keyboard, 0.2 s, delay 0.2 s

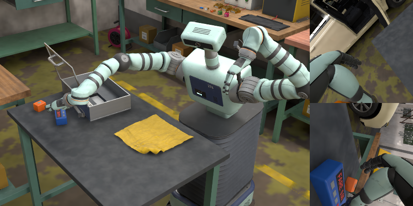R -445 965 1610, -21 64 74, -96 -1 -27, 79, tips 13 -7 104, 18 85 105, 3 85 106. L 302 699 1342, 0 100 0, 68 0 74, 81, tips 13 10 103, 18 -89 104, 3 -90 105. Base. Camera 1865, 0 50 87, 100 -1 0

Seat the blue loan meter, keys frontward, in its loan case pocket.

R> f7 x7 thumb 0 5 0 index -1 -5 0 middle 0 -4 0
